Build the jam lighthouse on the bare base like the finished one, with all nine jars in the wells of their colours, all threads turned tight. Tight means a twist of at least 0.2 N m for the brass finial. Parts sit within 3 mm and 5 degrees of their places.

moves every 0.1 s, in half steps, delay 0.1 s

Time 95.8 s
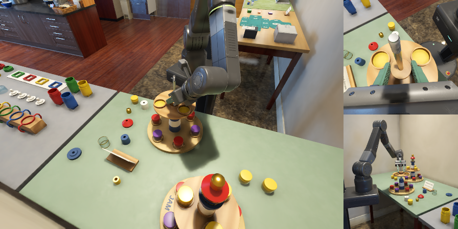C546 R501613377458573554579500562047e537499403

R501542502
R501528502
R499520503
R499510503
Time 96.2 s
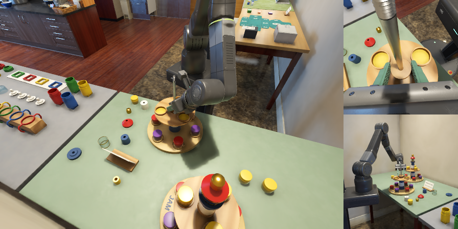C546 R501621377458573554579500562047e537503398

hold
hold
R499500503500500500510
hold
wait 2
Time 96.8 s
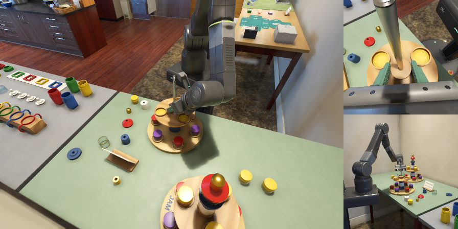C546 R501621377458573554579500562057e537504398

hold
R501498502
R505490497
R512478488
R512466474500502500500
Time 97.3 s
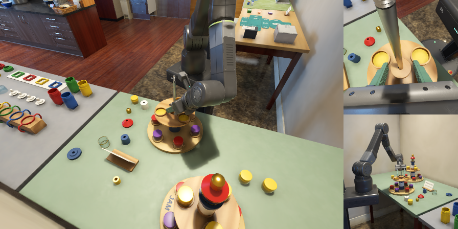C546 R502619375458573554579500562057e538503398

R504458462500506500500
R473464455500514500503
R431482454500524500500
R397498455500534500500
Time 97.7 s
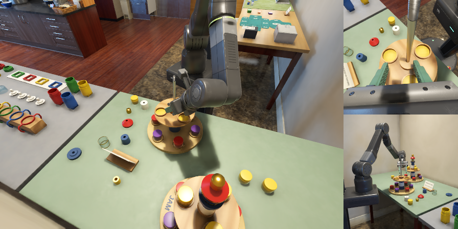C546 R494613365466573559586500550060e532505396

R387506460500538500500
R390512480500542500500
R398522510498544501500
R417532545498544501500
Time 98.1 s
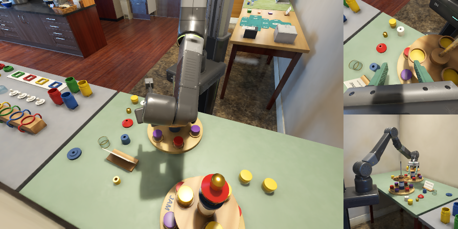C546 R473616361483573566597500525060e513516388

R447538577500544500500
R470540597500546500500
R483540606500546500500
R487540609500546500500
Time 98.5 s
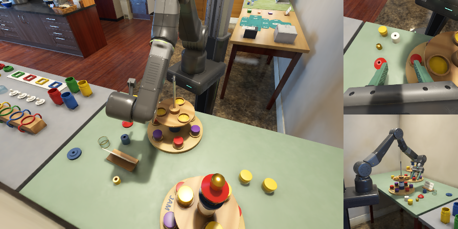C546 R465624380507573568600499491060e499516392

R487542609501544502500
R484542608501542502500
R484540604500538500500
R486536589498530501500
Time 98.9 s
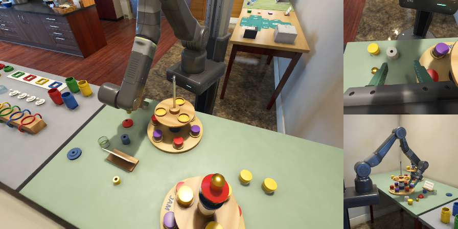C546 R461634403527573563592500460060e486515400

R490532570498522501500
R493528550500514500500
R494526534500510500500
R498520519500506500500
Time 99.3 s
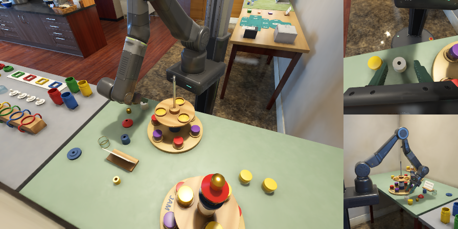C546 R459640414535573558586500449060e478517404

R499510507
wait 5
R502498499
hold
hold
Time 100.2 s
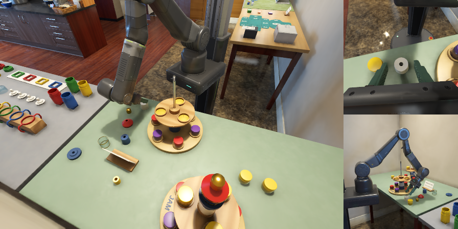C546 R459642415536573558585500448060e477518404

hold
R507522510
R512544516
R513548518
R510540515
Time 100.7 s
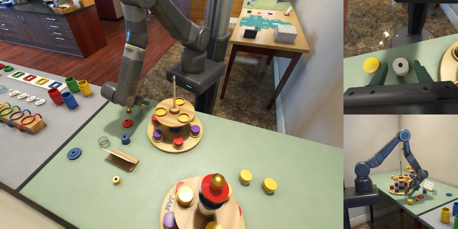C546 R461649417536573558585500448060e475522401

R508532512
R506524508500502500473
R504512507
R502504504
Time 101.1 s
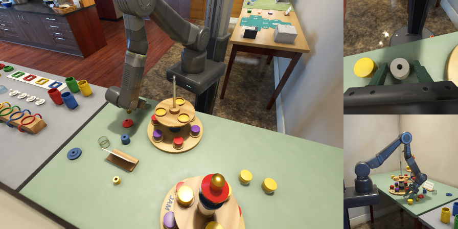C546 R462654419536573558585500447048e473526400

hold
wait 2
R500496500
R500480500
R502460499500502500500
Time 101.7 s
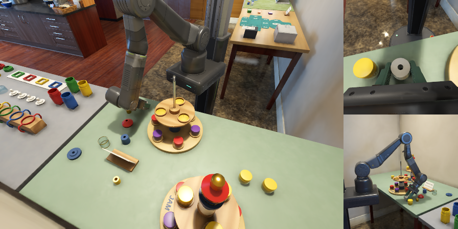C546 R462654419536573558585500447041e474525400

R506438495500510500500
R512420488500520500500
R521402474500532500500
R530392461500542500500
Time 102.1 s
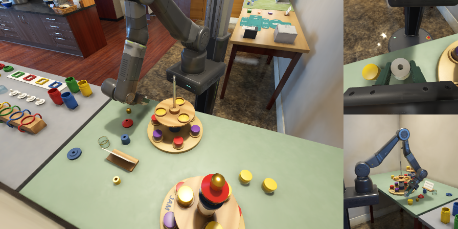C546 R464639417542573554579500439041e479513408

R535394454500546500500
R536402451501546497500
R536408451501546497500
R537412448500546500500
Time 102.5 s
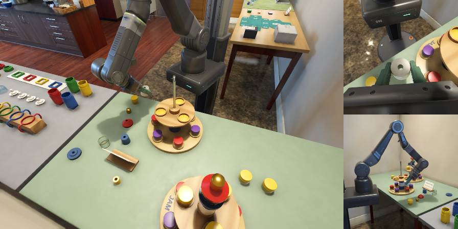C546 R471618407557573537555500416041e487500418

R538414450500546500500
R540416449499548498500
R538414446499548498500
R540412445499546498500
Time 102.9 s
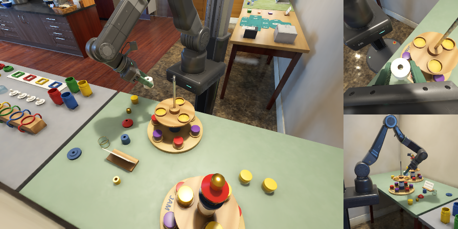C546 R479599396566573516523500403041e496490428

R542410444499544498500
R542412444500542500500
R536424451500534500500
R528440462499524498500
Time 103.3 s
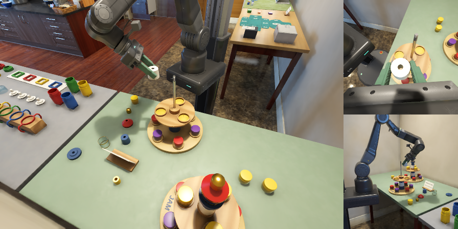C546 R488579382567574493489500401041e506483439

R522456472499516498500
R518470478500512500500
R510484488
hold
